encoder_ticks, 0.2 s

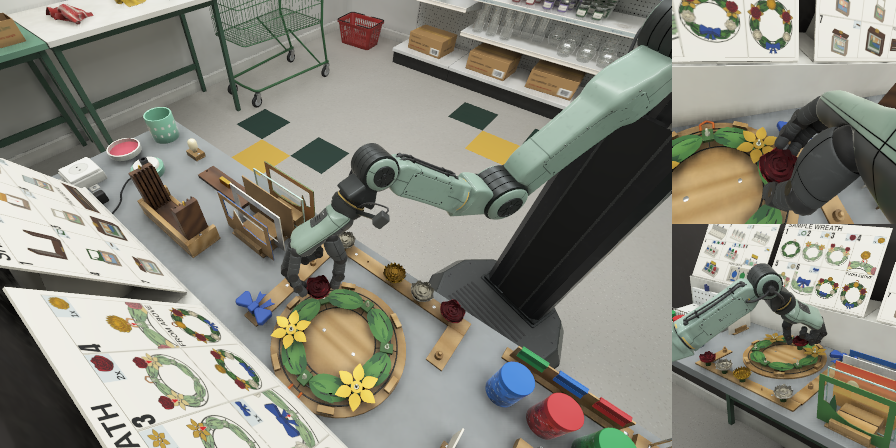R joints 16 32 89 12 -81 18, 769 -104 98, 13 34 -93, 92 -39 -1, 46, tips 20 23 149, 31 88 150, 8 88 150, -13 51 67. Torso joints 630. Camera 933 227 711, -34 -56 -76, -86 52 1
2226,2411,3061,2189,1123,2248,46,20,23,149,31,88,150,8,88,150,-13,51,67,630

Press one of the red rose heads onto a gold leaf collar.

2197,2471,2945,2171,1190,2263,32,21,38,146,30,80,149,8,81,148,-13,51,67,630
